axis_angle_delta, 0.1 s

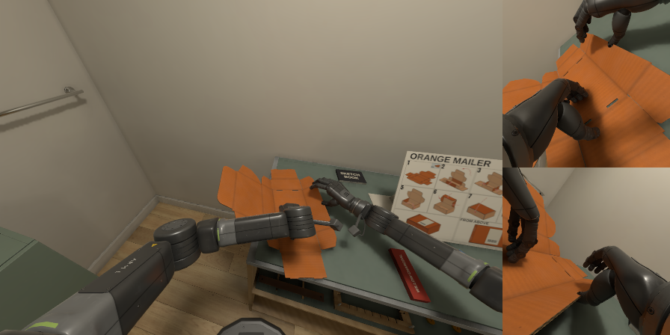R 554 -274 863, 57 43 -70, 55 43 71, 54, tips 14 10 124, 21 79 126, 4 79 125, -12 80 122, -28 81 109. L 434 -156 826, 1 -1 -100, -99 13 -1, 71, tips 15 -3 124, 21 -88 126, 3 -89 125, -13 -90 122, -27 -89 109. Base. Head 0 38. Camera 95 -3 1397, 76 0 -65, 0 -100 0

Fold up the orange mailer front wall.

right position: 0.1 1.4 1.5; rotation: -0.55 0.75 0.37 5.4; gripper: 3.9; thumb: 0.2 0.6 0.0; index: 0.0 0.0 0.0; middle: 0.0 0.0 0.0; ring: 0.0 0.0 0.0
left position: -0.1 0.3 -0.9; rotation: 0.83 0.56 -0.01 0.7; gripper: 6.9; thumb: 0.0 -0.2 0.1; index: 0.1 -0.2 0.0; middle: 0.1 0.0 0.1; ring: 0.0 0.0 0.0; little: 0.0 -0.3 -0.1
base: 0.0 0.0 0.0
head: -0.1 0.0
